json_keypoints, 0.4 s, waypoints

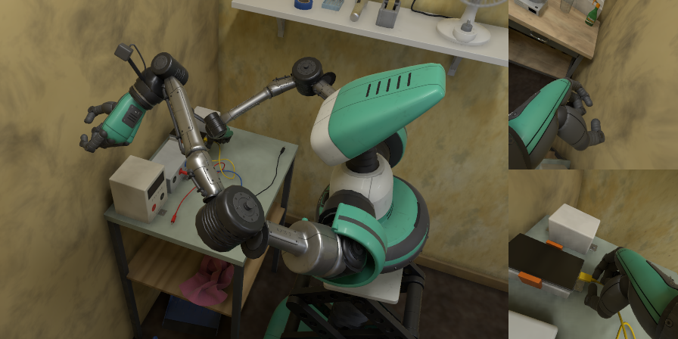R 592 -314 831, 28 -2 -96, -5 -100 0, 0, tips 17 36 106, 18 58 108, 6 44 74, -10 40 66, -22 39 59. L 625 260 1294, 88 7 -46, 27 -88 39, 14, tips 17 -27 107, 17 -67 108, 6 -44 74, -10 -40 66, -22 -39 60. Base. Camera 69 861 1901, 21 -70 -68, -94 -34 6
{"right": {"points": [559.0, -312.4, 946.4, 592.7, -304.2, 831.1, 591.6, -324.2, 831.1], "thumb": [17.3, 35.9, 106.3], "index": [18.3, 58.1, 107.8], "middle": [6.1, 43.7, 74.0], "ring": [-10.0, 39.9, 65.9], "little": [-21.7, 39.0, 59.2]}, "left": {"points": [519.4, 251.7, 1348.9, 630.1, 245.2, 1300.1, 620.9, 275.0, 1287.0], "thumb": [17.4, -26.8, 106.5], "index": [17.2, -67.4, 107.6], "middle": [6.4, -43.8, 74.2], "ring": [-9.7, -40.3, 65.6], "little": [-21.7, -39.5, 59.6]}, "base": [0.0, 0.0, 0.000]}

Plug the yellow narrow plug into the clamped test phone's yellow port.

{"right": {"points": [566.1, -310.0, 947.4, 599.8, -301.7, 832.1, 598.7, -321.7, 832.1], "thumb": [18.5, 38.2, 104.2], "index": [19.6, 53.4, 105.7], "middle": [6.1, 42.7, 73.4], "ring": [-10.0, 40.0, 64.5], "little": [-21.3, 39.2, 59.1]}, "left": {"points": [519.2, 251.6, 1349.0, 630.0, 245.0, 1300.2, 620.7, 275.0, 1287.1], "thumb": [16.6, -26.8, 106.3], "index": [16.9, -67.5, 107.5], "middle": [6.4, -43.9, 73.8], "little": [-21.1, -39.2, 59.2]}}
